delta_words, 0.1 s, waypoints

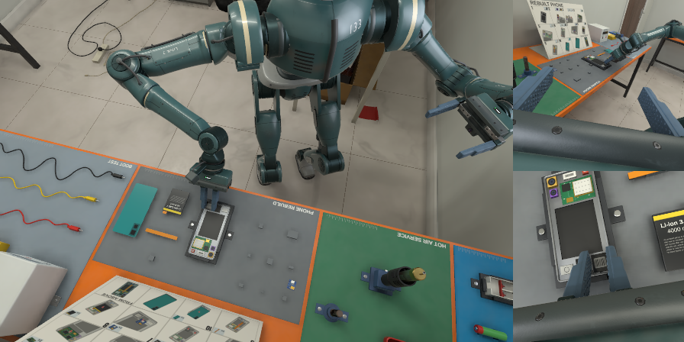R -160 765 262, -16 80 -58, -96 0 27, 20. L 428 537 356, -95 12 -30, -30 3 95, 110. Base. Camera 797, -2 90 44, 100 2 0

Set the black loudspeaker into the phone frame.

R up 1 open 5 B500500500
